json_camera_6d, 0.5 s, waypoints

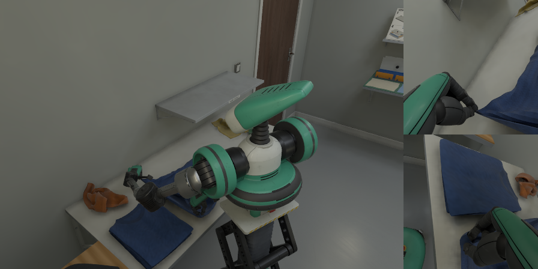R -6 397 1436, 16 82 55, -97 22 -4, 0, tips 14 40 123, 17 53 125, 7 45 63, -10 43 56, -22 41 51. L -359 252 1677, 0 56 83, 5 82 -56, 0, tips 8 -45 123, 17 -48 125, 7 -45 63, -10 -43 56, -22 -42 51. Base. Camera 1170, -2 -85 -53
{"right": {"position": [-0.006, 0.397, 1.436], "rotation": [0.157, 0.528, -0.835, -0.974, 0.223, -0.042], "gripper": 0.000, "thumb": [0.014, 0.040, 0.123], "index": [0.017, 0.053, 0.125], "middle": [0.007, 0.045, 0.063], "ring": [-0.010, 0.043, 0.056], "little": [-0.022, 0.041, 0.051]}, "left": {"position": [-0.359, 0.252, 1.677], "rotation": [0.999, -0.041, 0.025, 0.048, 0.824, -0.564], "gripper": 0.000, "thumb": [0.008, -0.045, 0.123], "index": [0.017, -0.048, 0.125], "middle": [0.007, -0.045, 0.063], "ring": [-0.010, -0.043, 0.056], "little": [-0.022, -0.042, 0.051]}, "base": [0.000, 0.000, 0.000]}

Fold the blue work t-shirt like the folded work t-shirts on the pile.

{"right": {"position": [-0.009, 0.404, 1.432], "rotation": [0.167, 0.524, -0.835, -0.972, 0.231, -0.049], "gripper": 0.000, "thumb": [0.017, 0.056, 0.117], "index": [0.019, 0.037, 0.117], "middle": [0.007, 0.045, 0.062], "ring": [-0.010, 0.043, 0.056], "little": [-0.021, 0.041, 0.052]}, "left": {"position": [-0.360, 0.257, 1.679], "rotation": [0.999, -0.038, 0.019, 0.042, 0.825, -0.564], "gripper": 0.000, "thumb": [0.017, -0.065, 0.116], "index": [0.021, -0.029, 0.115], "middle": [0.007, -0.045, 0.063], "ring": [-0.010, -0.043, 0.056], "little": [-0.021, -0.041, 0.051]}, "base": [0.000, 0.000, 0.000]}
